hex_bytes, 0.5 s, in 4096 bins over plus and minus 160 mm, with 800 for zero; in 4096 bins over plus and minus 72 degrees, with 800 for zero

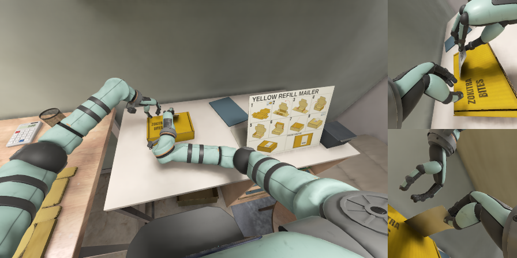R -100 420 443, 8 52 85, -4 -85 53, 0, tips 13 31 104, 18 41 105, 4 43 104. L -190 444 467, 0 100 -1, -76 0 -65, 23, tips 13 -22 104, 18 -57 105, 3 -57 105. Base. Head -12 46. Camera 574, 1 76 65, 100 -1 0

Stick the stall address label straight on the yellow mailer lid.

7E25EB85C7C37FE80CFFF80080080080080080080080080082E6E97FC80280482DB76800800800800800800800800800800800800800800
